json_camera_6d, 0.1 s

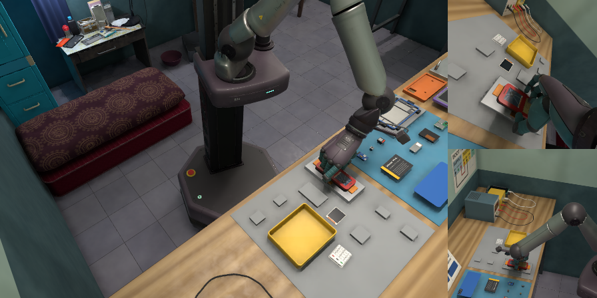R 319 75 888, 2 66 75, -78 49 -40, 32, tips 15 15 108, 16 79 109, 6 43 75, -10 40 66, -22 39 60. Base. Camera 1550, -2 -65 -76
{"arm": {"position": [0.319, 0.075, 0.888], "rotation": [0.629, 0.576, -0.522, -0.777, 0.486, -0.399], "gripper": 0.032, "thumb": [0.015, 0.015, 0.108], "index": [0.016, 0.079, 0.109], "middle": [0.006, 0.043, 0.075], "ring": [-0.010, 0.040, 0.066], "little": [-0.022, 0.039, 0.060]}, "base": [0.000, 0.000, 0.000]}

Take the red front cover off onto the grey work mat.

{"arm": {"position": [0.319, 0.079, 0.892], "rotation": [0.629, 0.576, -0.522, -0.777, 0.486, -0.400], "gripper": 0.032, "thumb": [0.015, 0.015, 0.108], "index": [0.016, 0.079, 0.108], "middle": [0.006, 0.043, 0.074], "ring": [-0.010, 0.040, 0.065], "little": [-0.021, 0.039, 0.059]}, "base": [0.000, 0.000, 0.000]}
